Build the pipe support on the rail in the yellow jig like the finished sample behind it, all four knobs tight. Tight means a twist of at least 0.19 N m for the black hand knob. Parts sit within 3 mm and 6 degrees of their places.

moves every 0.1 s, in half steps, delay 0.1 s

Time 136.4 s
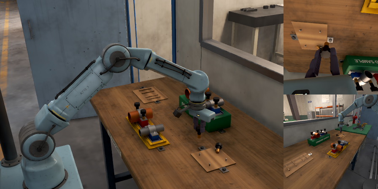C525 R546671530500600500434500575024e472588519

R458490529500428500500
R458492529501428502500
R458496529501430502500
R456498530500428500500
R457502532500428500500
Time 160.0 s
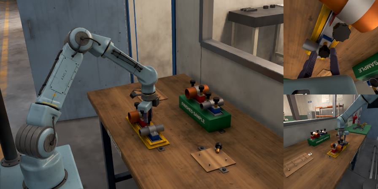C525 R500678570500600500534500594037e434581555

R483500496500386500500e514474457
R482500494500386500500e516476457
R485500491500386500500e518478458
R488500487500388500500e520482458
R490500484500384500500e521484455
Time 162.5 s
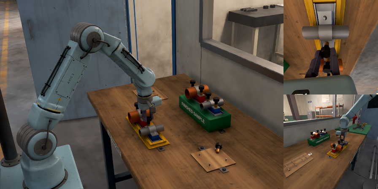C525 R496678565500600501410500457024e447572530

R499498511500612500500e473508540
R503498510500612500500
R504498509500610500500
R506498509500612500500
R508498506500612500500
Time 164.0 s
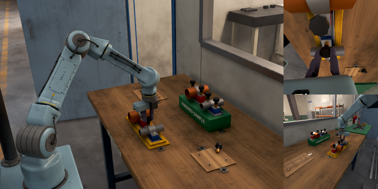C525 R501679567500600501592500539024e430588563

R499496488500610500500
R497496488500610500500
R493494489500610500500
R492494492500608500500
R492494494500598500500e480548534
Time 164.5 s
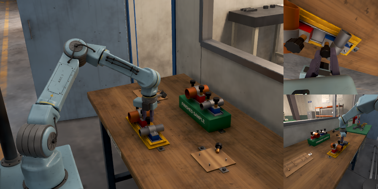C525 R501679564500600501579501439024e425599574

R493494496500584500500
R493494496500568500500
R493494498500560500500
R493494498500552500500
R496494499500544500500
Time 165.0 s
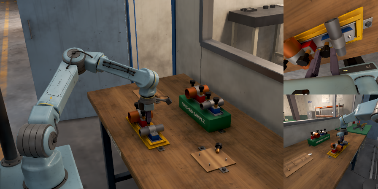C525 R499679563500600501521501402024e422610581

R496494499499536498500
R498494501499528498500
R498494501500518500500
hold
hold
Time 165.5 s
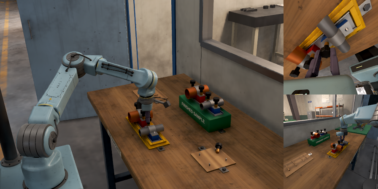C525 R498679563500600501487501401024e420615583

R500500500500500500500
hold
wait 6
R500500500500500500511
hold
hold
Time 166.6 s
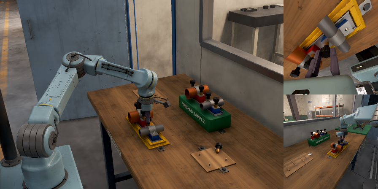C525 R498679563500600501487501401025e420615583

hold
hold
R505488497
R513472488
R537472476500492500500
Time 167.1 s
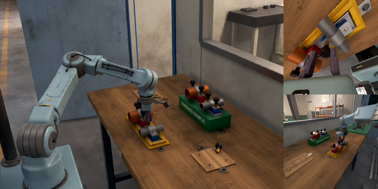C525 R499678563500600501487501401035e421614583

R567488464500476500500
R588502457500464500500
R594508455500456500500
R594510457500450500500
R594512457500448500500
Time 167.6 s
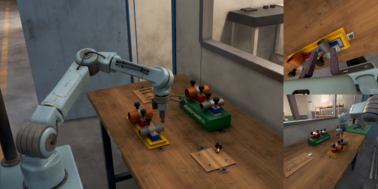C525 R517675553500600501512501401035e440609574

R594514455498444501500
R594514457500442500500
R592514458500444500500
R594514455500444500500
R596514457500446500500
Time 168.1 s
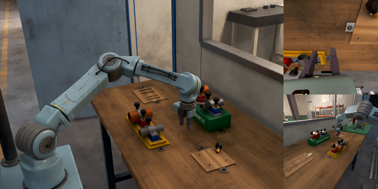C525 R543679541499600500561500420035e465611557

R596514457500448500500
R586514459500456500500
R572514467500466500500
R561516474499474498500
R546520480501482498500
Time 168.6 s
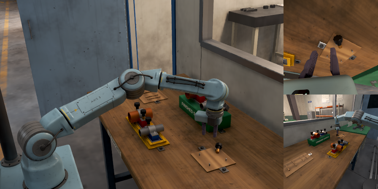C525 R567682530499600500589501454035e486623534

R530524488502490499500
R514516496
R506508498
hold
R500500500
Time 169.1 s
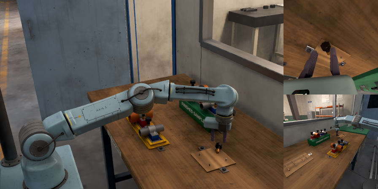C525 R574687527500600500593500462035e493633524

hold
hold
R500518500
R499536498
R499538498
R498526501
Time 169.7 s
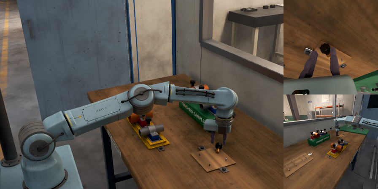C525 R574691527500600500593500462035e493634525

R498514501
hold
hold
hold
R500500500500498500482
hold
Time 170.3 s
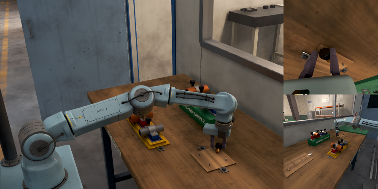C525 R574695527500600500593500462035e493635526

hold
hold
hold
hold
R500492500500500500490
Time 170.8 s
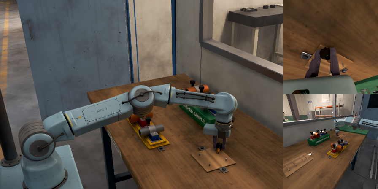C525 R574695527500600500593500463025e493635526

R500482500
R493472504502500501500
R481464507507496502500
R461460516516490506500e472442528
R438466524529484509500e466428529
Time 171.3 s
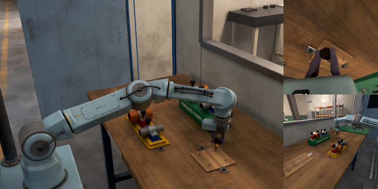C525 R572689528499600503593502464024e491630527

R425474530538480511500
R414478535549476512500
R409480538559472512500
R407480539564470508500
R411478540564472506500
